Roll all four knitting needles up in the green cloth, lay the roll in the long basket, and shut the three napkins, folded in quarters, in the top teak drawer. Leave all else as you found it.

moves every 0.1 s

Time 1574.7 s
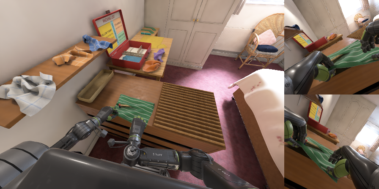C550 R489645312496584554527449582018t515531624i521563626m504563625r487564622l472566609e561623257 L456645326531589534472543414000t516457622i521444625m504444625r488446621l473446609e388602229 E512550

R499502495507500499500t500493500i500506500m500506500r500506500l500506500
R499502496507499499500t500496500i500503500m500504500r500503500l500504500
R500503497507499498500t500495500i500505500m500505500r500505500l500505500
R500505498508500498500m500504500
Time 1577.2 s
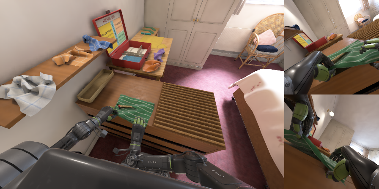C550 R491654318505553585517416551039t515520624i521573625m504575625r487574622l473576609e556624256 L456645326531589534472543414000t516457622i521444625m504444625r488445621l473446609e389602229 E512550

R502501502t500506499i500496499m500497499r500495500l500495500
R501500501498500501500t500502500i500496500m500496500
R501499500496500502500t500503500i500496500m500496500r500495500l500495500
R501498500494500502500t500502501i500497501m500496501r500497500
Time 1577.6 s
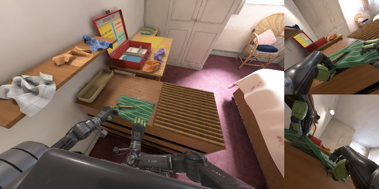C550 R491654318504556583518418554030t515525624i521569625m504570625r487568622l473571609e557624256 L456645326531589534472543414000t516457622i521444625m504444625r488445621l473446609e389602229 E512550

R501498500493500502500t500503500i500496500m500496500r500495500l500495500
R501498499492500502500t500503500i500495500m500495500
R500497499493500502500t500504500i500495500m500495500r500495500l500495500e504498503
R500497499494500502500i500495500m500495500
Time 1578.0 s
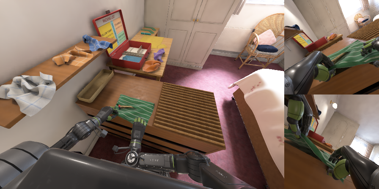C550 R491654318502565576521425563021t516528624i521563625m504565625r487563622l473565609e559624256 L456645326531589534472543414000t516457622i521444625m504444625r488445621l473446609e388602229 E512550

R500497499496500502500t499504500i500495500m500495500r500496500l500496500
R500498499497500501500t499504500i500497500m500496500l500498500
R500497499t500504500i500497500m500496500r500497500l500497500
R501497499t500504500
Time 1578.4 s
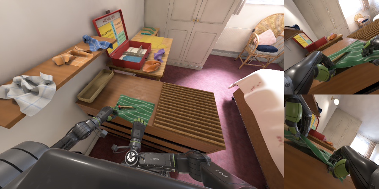C550 R490653317501568573522429567011t515533624i521559626m504559625r487559622l473561609e560624256 L456645326531589534472543414000t516457622i521444625m504444625r488445621l473446609e388602229 E512550

R501497499t500504499i500497499r500494500l500494500
R500498499t501511497i499493498m500497499r500494500l500494500
R500498498499500501500t502517494i499490497m500495498l500495500
R500498499t502516494i499491497m500495498
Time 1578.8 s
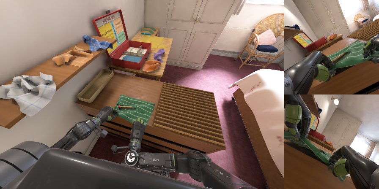C550 R490652316501569573522429567000t515541622i521554624m504555624r487553622l473555609e560624256 L456645326531589534472543414000t516457622i521444625m504444625r488445621l473446609e388602229 E512550

R501498500m500496499r500498500l500498500
Rt502512495i500491496
R501499500r500498500
Rt502512495i500490497m500497499l500499500
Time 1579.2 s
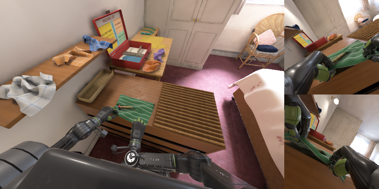C550 R490652316501569572522429567000t515543622i521554624m504553624r487550622l473553609e560624256 L456645326531589534472543414000t516457622i521444625m504444625r488445621l473446609e389602229 E512550

hold
Rl500499500
R501498501499500500500t502513495i498490496r500499500l500499500 L501498502499500500500e496497506
R501494502496500501500l500499500 L501496504498500501500
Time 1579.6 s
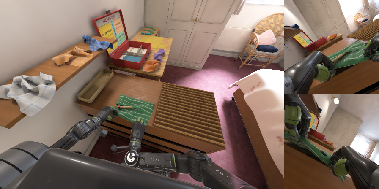C550 R491652314501570571522430568000t514543622i521553625m504552624r487550622l473551609e561624254 L456645324531589533472542414000t516457622i521444625m504444625r488445621l473446609e389602228 E512550

R502490504492500503500m501497499 L502494506496500501500
R502487504489500504500r500499499l500499500 L504492508495500502500
R502485505488500504500t503513495 L504490508495500502500
R503485506488500504500 L504490508495500502500
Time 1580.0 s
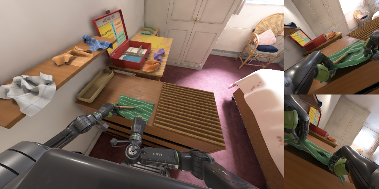C550 R491646318496581559526444578000t514544622i521553625m505552624r487548621l473550609e562623257 L456641329529592527471535411000t516457622i521444625m504444625r488445621l473446609e385600237 E512550

R503485505488500504500 L503491508495500502500
R502485505488500504500e501496508 L503491508495500502500
R502487504490500504500e499496509 L503492507495500501500
R502490504492500503500 L503493506496500501500
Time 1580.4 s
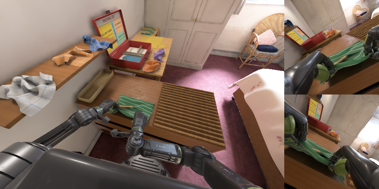C550 R491641319491589545529459587000t514544622i521553625m505552625r487548621l473550609e563622260 L457638332527594520470527409000t515457622i521444625m504444625r488445621l473446609e383598246 E512550

R502493502494500502500m500496498 L502495503
R501496501 L501497501
Rt503513495
hold
L501499500
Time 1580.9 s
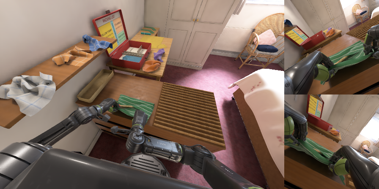C550 R491640319490590542529463588000t514544622i521554625m504552625r487548621l473550609e563621261 L458637333526595519470526408000t515457622i521444625m504444625r488445621l473446609e383598248 E512550

hold
Ri499488495
hold
L502499500
hold
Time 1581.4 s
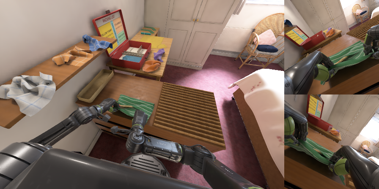C550 R491640319490590542529463588000t514544622i520554625m504553625r487548621l473550609e563621261 L458637333526595519470527408000t515457622i521444625m504444625r488445621l473446609e383598248 E512550

hold
hold
hold
hold
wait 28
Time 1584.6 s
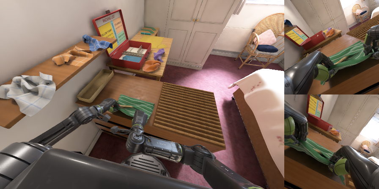C550 R491640319490590542529463588000t514544622i520554625m504553625r487548621l473550609e563621261 L458637333526595519470527408000t515457622i521444625m504444625r488445621l473446609e383598248 E512550

Le502502498
Le509511492
Le516519487
L501499499e519522486
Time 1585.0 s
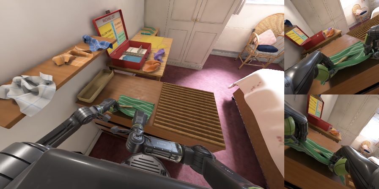C550 R491640319490590542529463588000t514544622i520554625m504553625r487548621l473550609e563621261 L458638333526595519470526408000t515457622i521444625m504444625r488445621l473446609e387603245 E512550

Le521522486
Le517516490
hold
hold
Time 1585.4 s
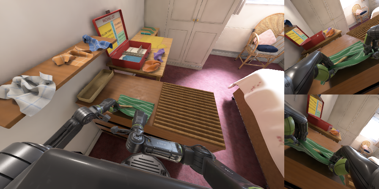C550 R491640320490590542529463588000t514544622i520554625m504553625r487548621l473550609e563621261 L458637333526595519470526408000t515457622i521444625m504444625r488445621l473446609e393609241 E512550

L500499500
R501498500 L500498500499500500500
R502496502498500500500 L501496501498500501500
R503493504495501501500 L502494504498500501500
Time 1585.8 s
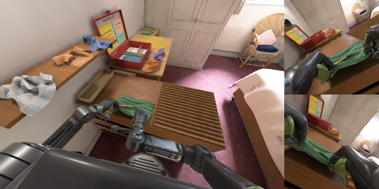C550 R492639320490591540529464589000t514544622i520554625m504553625r487548621l473550609e563621261 L458636333526595517470525408000t515457622i521444625m504444625r488445621l473446609e393609242 E512550

R503490506494501502500 L502492506497500501500
R503488507493500502500 L502491506496500501500
R504488507492500502500 L502489506495500502500
R504488507492500502500 L501489506495500502500
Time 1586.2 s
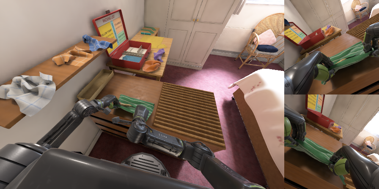C550 R492635322488594531531474592000t514544622i520554625m504553625r487548621l473550609e562620264 L458633335524596512469519407000t515457622i521444625m504444625r488445621l473446609e392608250 E512550

R504489507493500501500 L502490506496500501500
R503489506494500501500 L502491505497500501500
R503490505495500502500 L502491504497500501500
R503492505496500502500 L502491504497500501500
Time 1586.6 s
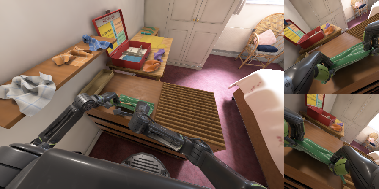C550 R494631325485597521531485594000t514544622i520554625m504553625r487548621l473550609e560618267 L459629337522597506469513406000t515457622i521444625m504444625r488445621l473446609e392607257 E512550

R502492505496500501500 L502492504497500501500
R502493504496500501500 L502492504497500501500
R503493504497500501500 L502493503498500501500
R502493504497500501500 L502493503498500501500
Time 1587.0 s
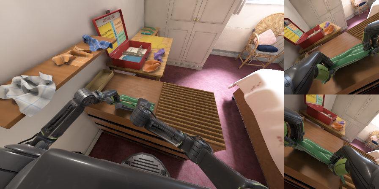C550 R494628327484597516531490595000t514544622i520554625m504553625r487548621l473550609e559617269 L459627339521598502469509405000t515457622i521444625m504444625r488445621l473446609e392607262 E512550

R502494504497500501500 L502494503498500501500
R502495503497501501500 L502494503498500501500
R502495502 L502495502
R502496501499500501500 L501496501499500500500
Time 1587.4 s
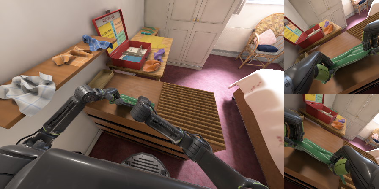C550 R495626328483598512532494595000t514544622i520554625m504553625r487548621l473550609e558616270 L460625340520598500469506405000t515457622i521444625m504444625r488445621l473446609e393606266 E512550

hold
L501498499
hold
hold
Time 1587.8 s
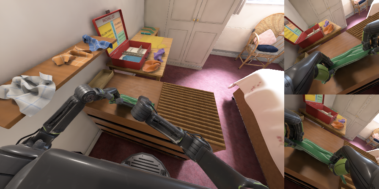C550 R495626328482598512532495595000t514544622i520554625m504553625r487548621l473550609e558616270 L460625340520598499469505405000t515457622i521444625m504444625r488445621l473446609e393606267 E512550

hold
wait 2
R500498499e501497503
L500498499
R501499499
